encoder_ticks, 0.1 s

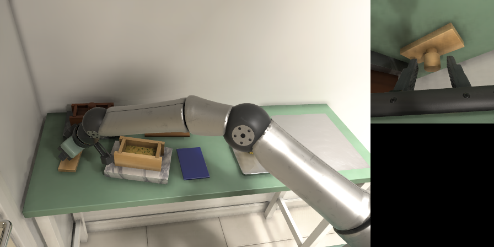R joints -47 63 21 54 -34 32 23, 513 675 42, 36 46 -81, -78 62 0, 46. Torso joints 523. Camera -118 510 711, 72 -21 -66, -18 -98 11
1517,2763,2282,2660,1659,2409,2310,46,523

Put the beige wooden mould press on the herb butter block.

1517,2763,2282,2661,1659,2409,2310,24,523
